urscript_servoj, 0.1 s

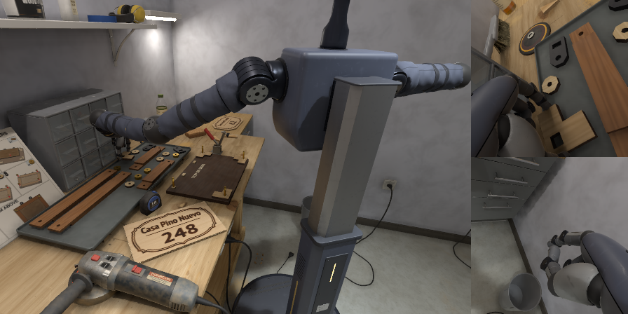R joints 24 92 -48 113 68 -31 22, 452 -426 136, 0 0 -100, 98 20 0, 0, tips 33 78 94, 29 109 122, 5 40 64, -10 38 59, -22 37 54. L joints 27 53 7 42 73 -71 -66, 499 650 62, 0 0 -100, -94 33 0, 39, tips 15 -10 124, 15 -83 125, 6 -45 63, -10 -42 56, -22 -41 51. Torso joints 830. Base. Camera -638 480 586, 86 -26 -45, -27 -96 4
servoj([0.4141, 1.6139, -0.8358, 1.9757, 1.1896, -0.5449, 0.3770]) # right
rq_move(255) # right
set_thumb([0.033, 0.078, 0.094]) # right
set_index([0.029, 0.109, 0.122]) # right
set_middle([0.005, 0.040, 0.064]) # right
set_ring([-0.010, 0.038, 0.059]) # right
set_little([-0.022, 0.037, 0.054]) # right
servoj([0.4758, 0.9216, 0.1291, 0.7305, 1.2825, -1.2332, -1.1562]) # left
rq_move(151) # left
set_thumb([0.015, -0.010, 0.124]) # left
set_index([0.015, -0.083, 0.125]) # left
set_middle([0.006, -0.045, 0.063]) # left
set_ring([-0.010, -0.042, 0.056]) # left
set_little([-0.022, -0.041, 0.051]) # left
set_torso([0.830])
set_base([0.000, 0.000, 0.0000])

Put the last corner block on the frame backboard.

servoj([0.4133, 1.6173, -0.8371, 1.9780, 1.1890, -0.5414, 0.3790]) # right
set_thumb([0.033, 0.078, 0.095]) # right
set_little([-0.022, 0.038, 0.055]) # right
servoj([0.3802, 0.9574, 0.1766, 0.8868, 1.3032, -1.2713, -1.0512]) # left
rq_move(191) # left
set_thumb([0.015, -0.022, 0.124]) # left
set_index([0.016, -0.071, 0.124]) # left
set_ring([-0.010, -0.042, 0.057]) # left
set_little([-0.021, -0.041, 0.052]) # left
set_base([0.000, 0.000, 0.0002])
